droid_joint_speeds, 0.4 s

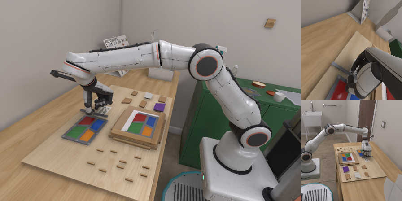R joints -10 41 64 -61 98 77, 744 8 31, 1 11 -99, -1 -99 -11, 6, tips 24 47 155, 25 86 157, 9 62 105, -14 57 94, -30 55 84. Torso joints 401. Base. Camera 391 541 484, 13 -85 -51, -97 -22 12

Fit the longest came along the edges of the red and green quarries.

[0.02, 0.08, -0.03, 0.02, -0.07, 0.04, 0.96, 0.000, 0.000, 0.000, 0.000, 0.000, 0.000, 0.000, 0.000, 0.000, 0.000, 0.000, 0.000, 0.000, 0.000, 0.000, 0.000, 0.000, 0.000, 0.000]
